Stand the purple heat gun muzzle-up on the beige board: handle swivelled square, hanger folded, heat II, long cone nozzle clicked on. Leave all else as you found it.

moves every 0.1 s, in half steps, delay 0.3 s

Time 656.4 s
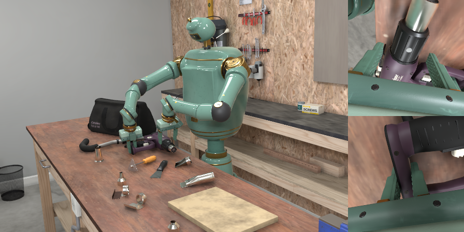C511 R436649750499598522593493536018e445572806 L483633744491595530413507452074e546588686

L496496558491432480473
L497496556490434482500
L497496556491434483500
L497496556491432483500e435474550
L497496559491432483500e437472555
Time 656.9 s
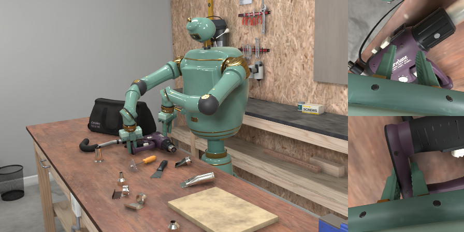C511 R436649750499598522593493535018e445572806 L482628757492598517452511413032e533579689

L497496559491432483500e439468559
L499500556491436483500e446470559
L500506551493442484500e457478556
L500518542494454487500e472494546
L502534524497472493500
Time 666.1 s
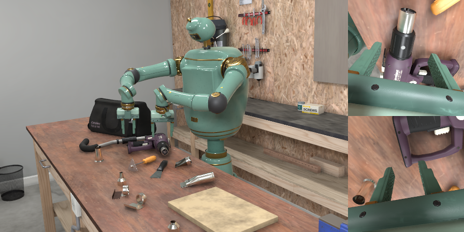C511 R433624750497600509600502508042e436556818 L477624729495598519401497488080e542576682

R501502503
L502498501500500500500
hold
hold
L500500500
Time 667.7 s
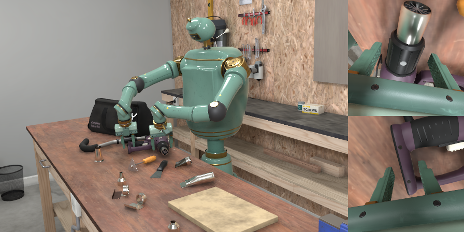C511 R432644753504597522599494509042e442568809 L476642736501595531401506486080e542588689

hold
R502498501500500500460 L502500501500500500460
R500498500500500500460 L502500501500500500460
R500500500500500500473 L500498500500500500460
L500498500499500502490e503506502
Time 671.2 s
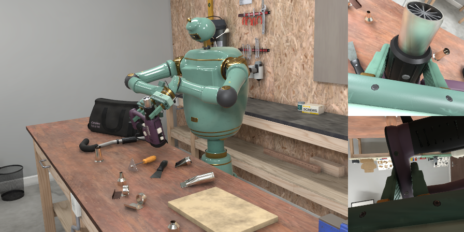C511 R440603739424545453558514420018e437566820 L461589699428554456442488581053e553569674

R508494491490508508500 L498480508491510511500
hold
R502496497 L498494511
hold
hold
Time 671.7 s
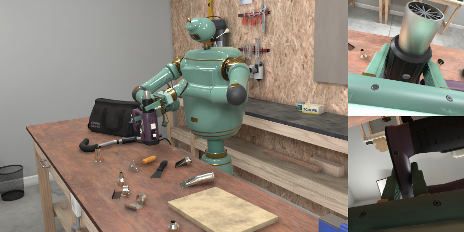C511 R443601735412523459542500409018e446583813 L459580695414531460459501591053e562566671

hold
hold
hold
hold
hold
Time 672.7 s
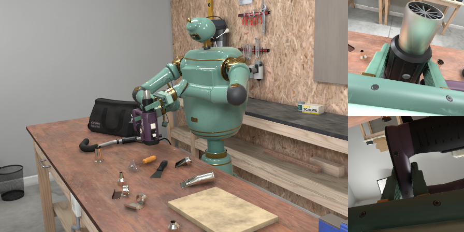C511 R442601735412523459542500409018e446583813 L458580695414531460459502591053e562567671

B479512500
B474516499
B469519499
B464521499
B460523500
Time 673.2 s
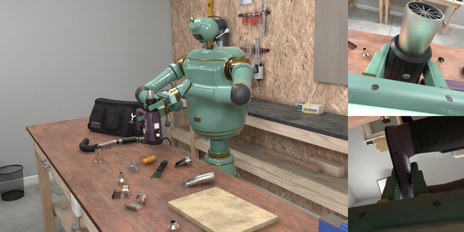C511 R448602735412522459542500409018e452583814 L464580696414531460459502591053e568567672

B456525500
B454527499
B453528499
B452528499
B452527499
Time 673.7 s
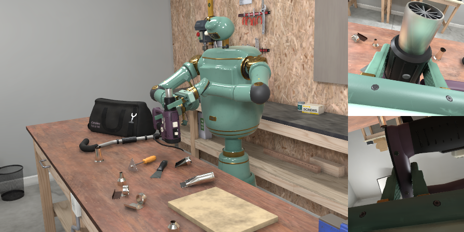C511 R471601737412522459542500409018e475583815 L486580698413531460459502591053e590567673

B454527499
B456526499
B459524500
B463521500
B468519499
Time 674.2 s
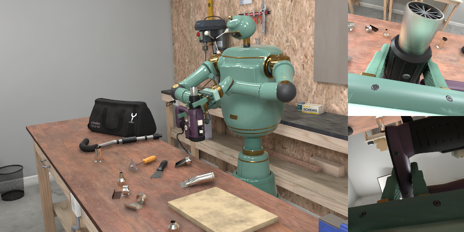C511 R499601739411522459542500409018e503583818 L515580700413530461459502591053e618567675

B473516499
B479512500
B485509500
B492505500
B497502500
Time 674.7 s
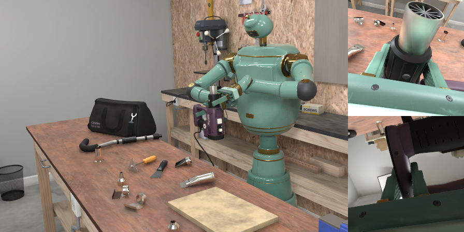C511 R521601741411522460541500409018e525583819 L536580702413530461460502591053e639567677

B499503499
B500507498
B500511497
B500515496
B500520495
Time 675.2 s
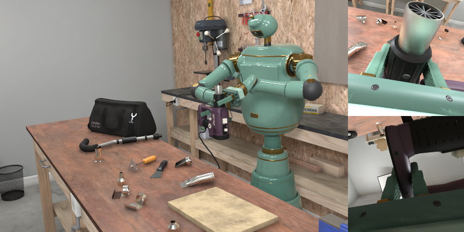C511 R525602741411522460541500409018e530583819 L541580702413531461460502591053e645567676

B500524494
B500527492
B500530491
B499534491
B499538490
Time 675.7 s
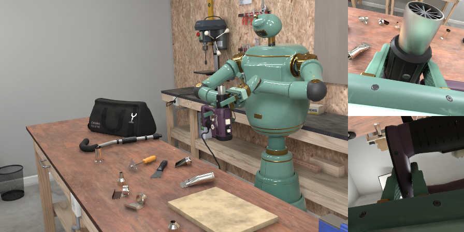C511 R529601735411522461540500408018e535583814 L544580696413531462461502592053e647567669

B500541489
B500544488
B499546487
B499549487
B499551486
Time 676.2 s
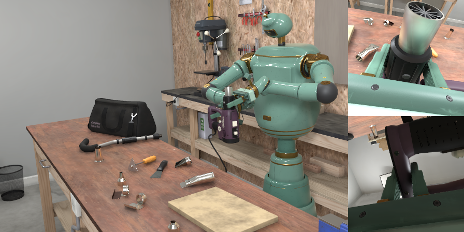C511 R537601724409522464537500407018e546583802 L551580684411530466464502593053e653567653

B500553486
B500554485
B500556485
B499557484
B499558484
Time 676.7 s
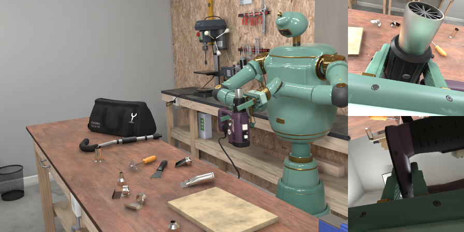C511 R548601707408522469532500405018e560583785 L560580666410530470469502595053e660567631

B499559484
B500559484
B500559484
B499558485
B499557485
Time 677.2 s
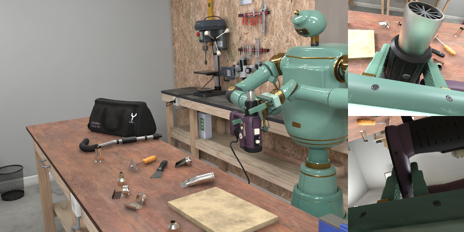C511 R559601687406522474526500404018e576583764 L568580646408530475475502597053e666567605

B499557485
B499556485
B500554485
B500552486
B499550486
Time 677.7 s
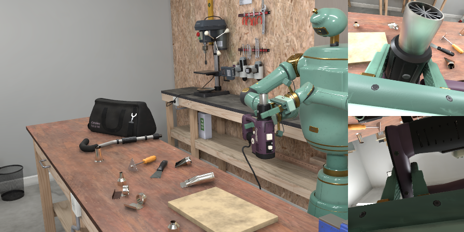C511 R569601666405522480521500402018e590583742 L576580624407530481480502598053e671567578

B499547487
B500545488
B500542489
B499540489
B499536490
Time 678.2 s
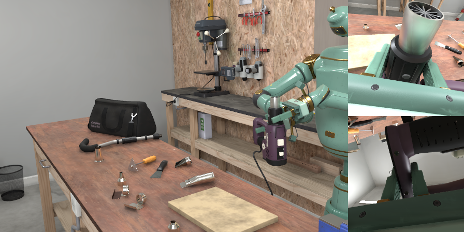C511 R577601647404522485516500401018e602583722 L582580605406530485485502599053e675567554

B500532491
B500529492
B500526493
B499522494
B499517495
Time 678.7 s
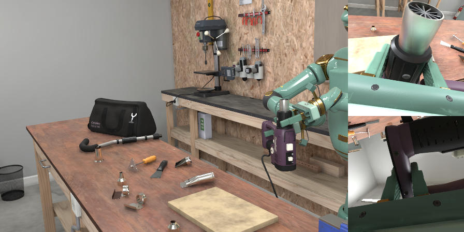C511 R582601633403522488512500401018e610583706 L585580590405530489489502599053e676567536

B500513497
B500510498
hold
B501502499
B503501500
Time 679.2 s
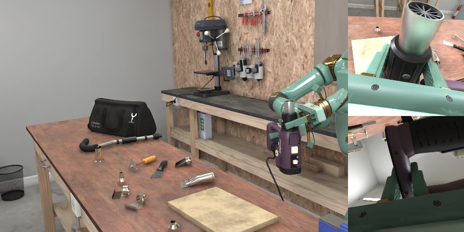C511 R585601625403522490510500401018e614583698 L587580583405530491491502600053e677567526

B507502500
B511503500
B515505500
B518506500
B521507500
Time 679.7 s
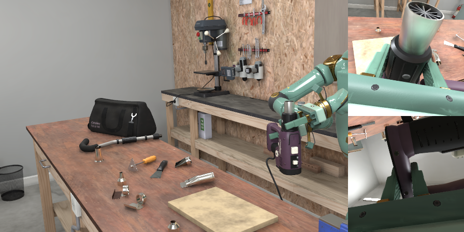C511 R584601624403522490510500400018e613583696 L586580581405530491491502600053e676567524

B524508500
B526509500
B527509500
B528509500
B529509500
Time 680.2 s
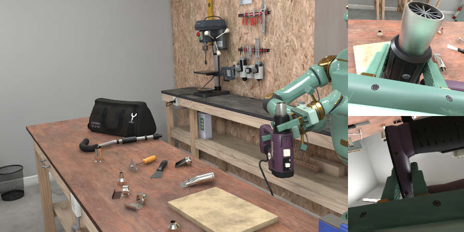C511 R575601618403522491510500400018e605583690 L577580575405530491491502600053e667567518

B529510500
B528510500
B526509500
B524508500
B522507500
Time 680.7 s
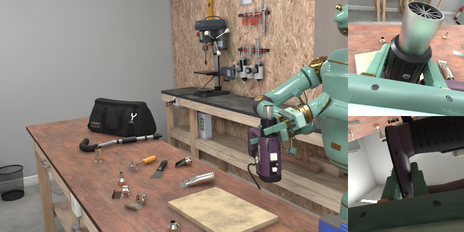C511 R562601609403522491510500400018e591583682 L564580567405531491491502600053e654567510

B519506500
B515505500
B511504500
B508503500
hold
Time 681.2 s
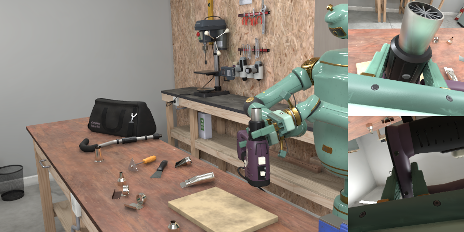C511 R551602602403522491510500400018e581583675 L553580559405531491491502600053e643567503

hold
hold
hold
hold
hold
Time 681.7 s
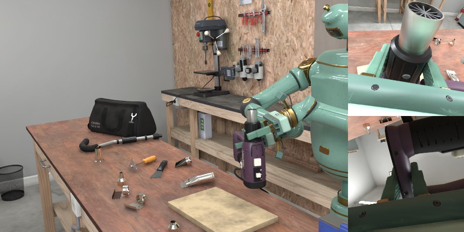C511 R548602600403522491510500400018e578583673 L550580557405531491491502600053e640567500

hold
hold
hold
hold
hold
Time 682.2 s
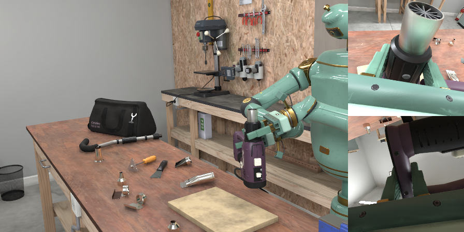C511 R548601600403522491510500400018e578583673 L550580557405531491491502600053e640567500

hold
hold
R492498498502512500500e513522484 L481496521506512501500
R481500504502524502500e528544475 L455498532508524502500
R467508510502534502500e542558464 L426508542508534500500
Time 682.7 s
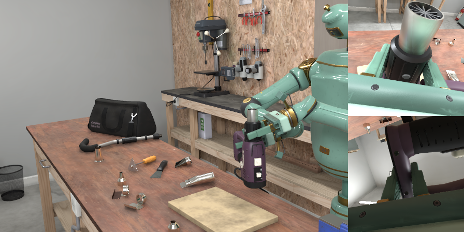C511 R548601600403522491510500400018e578583673 L550580557405531491491502600053e640567500

R461522512502540500500e548556455 L413522548506540499500
R468544508502534498500e548550457 L428544544506534499500
R481558502502522498500e542540464 L456562538506522499500
R495556497504512499500 L484558529506510499500
R501540494 L501544525
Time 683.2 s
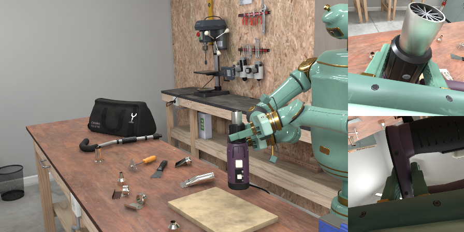C511 R542604603403521511488500401018e585593668 L535582561406531512513501599053e637563502

R504520493 L508524522
hold
hold
hold
hold
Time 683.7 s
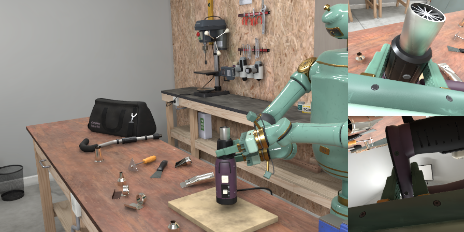C511 R539617605405521521478500402018e591599665 L528595564407530522523501597053e634569505

hold
hold
hold
hold
hold
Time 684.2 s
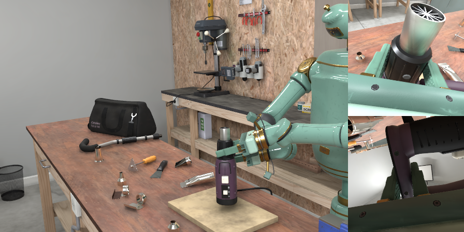C511 R539617605405521521479499402018e591599665 L528595564407530522523501597053e634569505

hold
hold
hold
hold
hold
